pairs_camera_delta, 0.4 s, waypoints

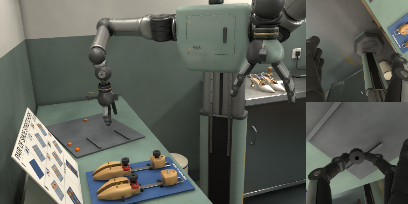R -214 86 1426, 5 94 34, 3 -35 94, 24, tips 0 -22 144, 23 88 141, 0 20 146, -23 89 140. L 296 -22 808, 4 96 29, -89 -9 45, 126, tips 0 76 145, 23 -74 147, 0 -74 147, -23 -74 147. Base. Camera 1429, -4 -96 -29

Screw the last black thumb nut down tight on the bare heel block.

R: position x=+40 y=+15 z=-90 rotation rx=-1.2 ry=-23.1 rz=-6.8 grip=-15 thumb thumb_x=+0 thumb_y=+10 thumb_z=-4 index index_x=+0 index_y=+2 index_z=-1 middle middle_x=+0 middle_y=-16 middle_z=-5 ring ring_x=+0 ring_y=+1 ring_z=-1 | L: position x=+1 y=+0 z=+0 rotation rx=+0.0 ry=+0.0 rz=+0.1 | base forward=+0 left=+0 turn_left=+0.0
